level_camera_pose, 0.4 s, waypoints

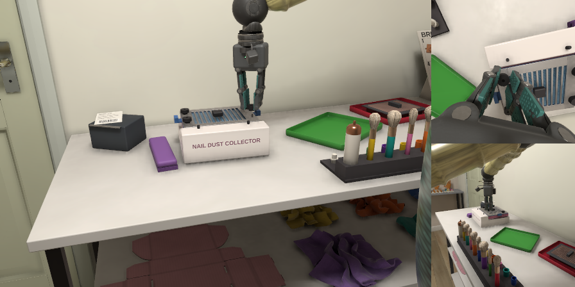R 84 253 938, 1 100 0, -94 0 33, 22. Base. Camera 387, -2 37 93, 100 4 0
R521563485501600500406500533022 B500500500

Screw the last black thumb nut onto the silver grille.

R521564489501600500409500458018
